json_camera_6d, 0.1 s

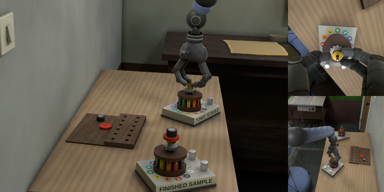R 186 -41 1883, -4 94 34, -77 -24 59, 23, tips 0 -23 158, 15 23 160, -15 22 160. Base. Camera 718, 4 -94 -33
{"arm": {"position": [0.186, -0.041, 1.883], "rotation": [-0.634, 0.239, -0.735, -0.772, -0.243, 0.587], "gripper": 0.023, "thumb": [0.000, -0.023, 0.158], "index": [0.015, 0.023, 0.160], "middle": [-0.015, 0.022, 0.160]}, "base": [0.000, 0.000, 0.000]}

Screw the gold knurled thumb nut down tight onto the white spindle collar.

{"arm": {"position": [0.186, -0.040, 1.886], "rotation": [-0.467, 0.281, -0.838, -0.883, -0.189, 0.429], "gripper": 0.023, "thumb": [0.000, -0.023, 0.158], "index": [0.015, 0.023, 0.160], "middle": [-0.015, 0.022, 0.160]}, "base": [0.000, 0.000, 0.000]}
